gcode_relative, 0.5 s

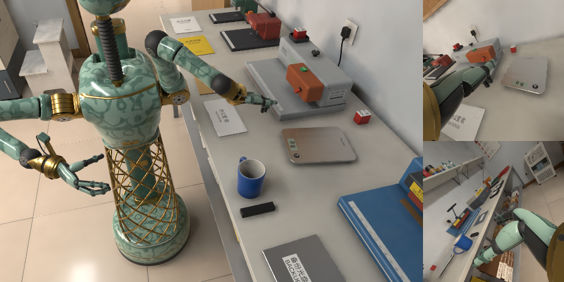R 374 -68 138, -9 99 -6, 98 8 -18, 81, tips 13 -10 103, 18 89 104, 3 90 105. L 274 414 141, 28 30 -91, 65 -76 -5, 0, tips 54 -80 67, 19 -68 88, 4 -70 93. Camera 994 68 775, -71 18 -68, 25 97 0

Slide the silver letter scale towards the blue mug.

T1 G91 G1 X0.2 Y1.2 Z0.0
T2 G91 G1 X8.5 Y98.9 Z-37.8 A4.2 B11.1 C-18.5 S0.0
